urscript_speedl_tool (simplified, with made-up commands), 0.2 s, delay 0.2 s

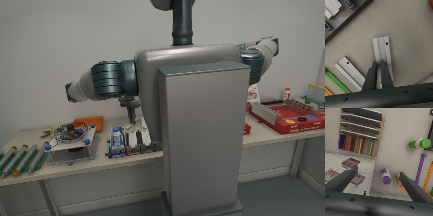R 258 432 1232, 0 100 0, -98 0 -18, 128. L -236 582 1196, 0 100 0, -94 0 35, 11. Base. Camera 601, -2 38 93, 100 6 0

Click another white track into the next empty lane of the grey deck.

right: speedl(in_tool([0.000, 0.000, 0.000, 0.00, 0.00, 0.00]), a=5)
right: rq_move(0)
left: speedl(in_tool([0.002, -0.005, -0.095, 0.00, 0.00, 0.00]), a=5)
left: rq_move(255)
set_base([0.000, 0.000, 0.00])
